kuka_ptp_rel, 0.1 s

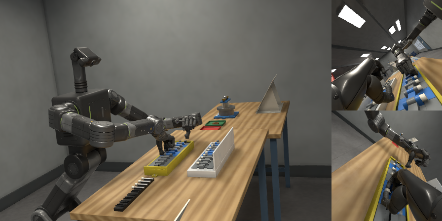R joints 84 28 -94 101 97 -42 -21, 403 55 32, -2 12 -99, 3 99 12, 2, tips 18 34 107, 18 57 108, 6 44 68, -10 41 60, -21 40 55. L joints 35 42 -24 80 137 -74 -81, 477 176 102, 7 -81 -58, -6 57 -82, 22, tips 17 -22 107, 17 -73 108, 7 -44 74, -10 -40 66, -21 -39 59. Torso joints 296. Base. Camera 1112 -1604 580, -37 91 -18, 93 36 -11

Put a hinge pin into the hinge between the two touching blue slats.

R: PTP_REL {A1 0.01, A2 -0.06, A3 -0.06, A4 0.09, A5 -0.16, A6 0.07, A7 0.21}
R: GRIP(3.0)
L: GRIP(21.6)
